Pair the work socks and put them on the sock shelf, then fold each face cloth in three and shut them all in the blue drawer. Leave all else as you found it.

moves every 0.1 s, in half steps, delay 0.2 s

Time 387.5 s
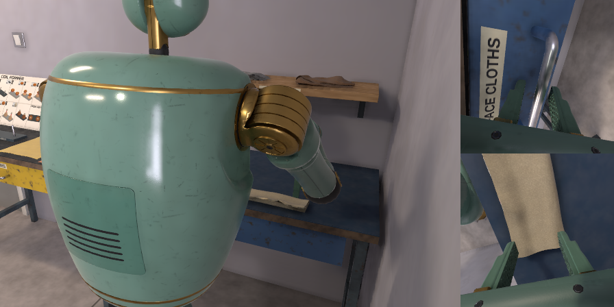C521 R560641514496600502541500591055e558597442 L486682522529553579479584451033e408617473

hold
L498500500500500500467
hold
hold
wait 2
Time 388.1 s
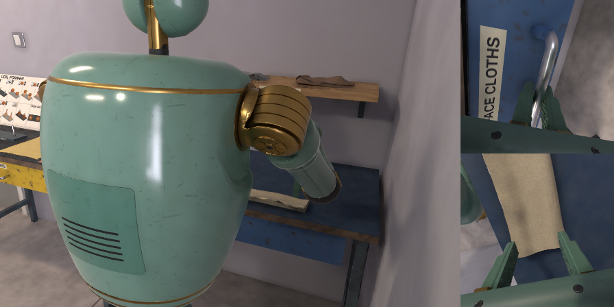C521 R560641514496600502541500591055e558597442 L486682522529554579479584450012e408617473

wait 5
L500498498
L499498496
L495498489
L494498485
L494498483
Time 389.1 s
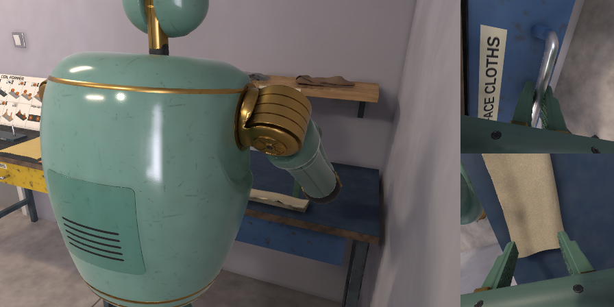C521 R560641514496600502541500591055e558597442 L486682522529554579480584450012e408617473

L492498483
L492498483
L492498485
L494500487
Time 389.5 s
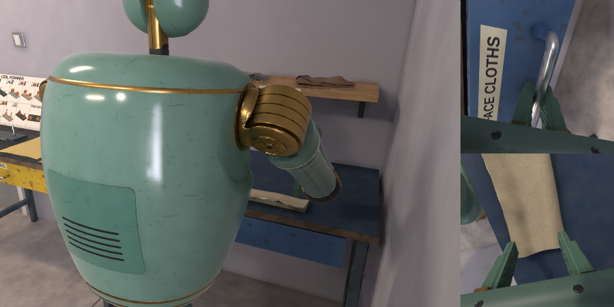C521 R560641514496600502541500591055e558597442 L485682519529554579480584450012e407618471

hold
hold
hold
L495500491
L494500487
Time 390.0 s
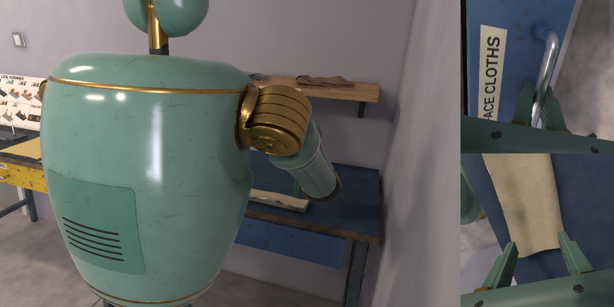C521 R560641514496600502541500591055e558597442 L485682518529554579480584450012e406618471

L491500480499502504500
L489500478
L489500476497502506500
L489500476
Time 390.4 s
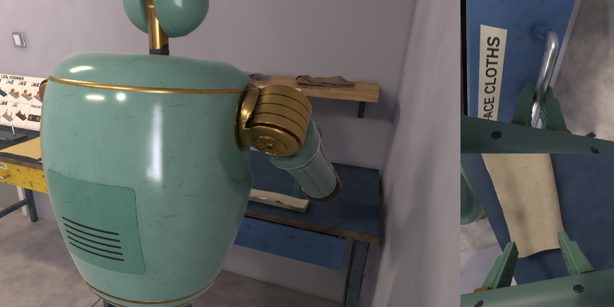C521 R560641514496600502541500591055e558597442 L484682516529554579480584450012e405618470

L488500472497502506500
L486500468495500505500
L485500465493500507500
L483500463493502507500
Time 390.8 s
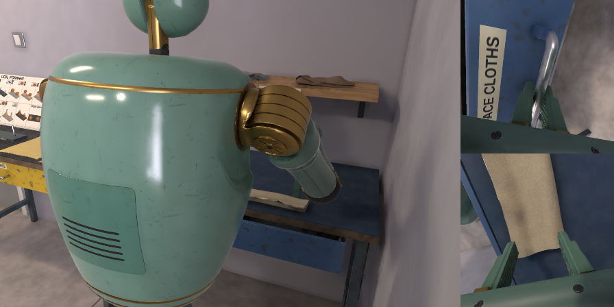C521 R560641514496600502541500591055e558597442 L482682511529556577479583448012e402619468

L481500461493502507500
L482500459491500509500
L480500457491500509500
L480500455491502509500
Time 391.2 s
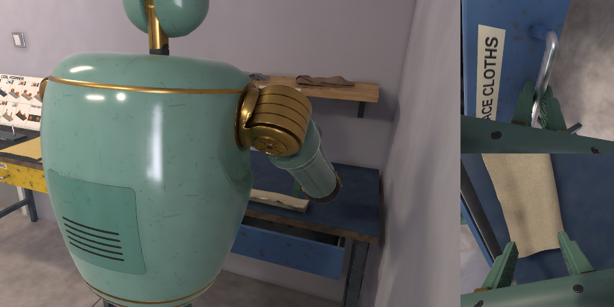C521 R560641514496600502541500591055e558597442 L479683504528562573477579443012e399619465

L480502455489502508500
L480502455487500508500
L480502455489500508500
L480502457489502508500
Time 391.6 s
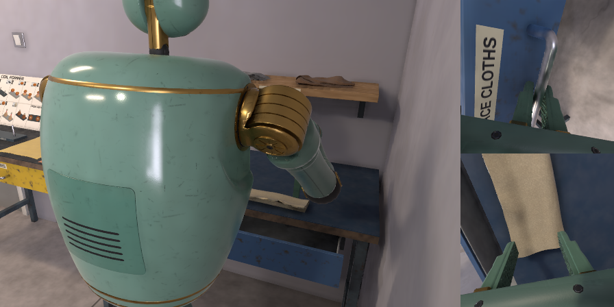C521 R560641514496600502541500591055e558597442 L476683495526569568475573436012e395619461

L482502459487502508500
L481502461489502508500
L483502465491502509500
L484502467491502509500
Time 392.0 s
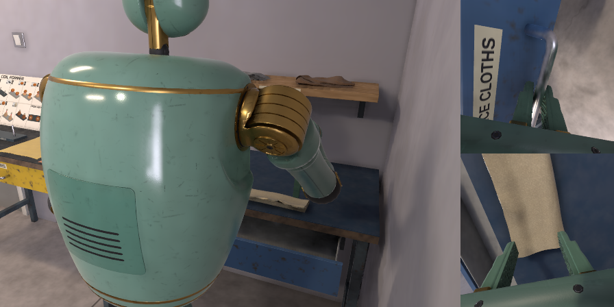C521 R560641514496600502541500591055e558597442 L473683487524575562473566430012e392619456

L484502471491502509500
L486502474491502507500
L487502476493500507500
L487502478493500507500
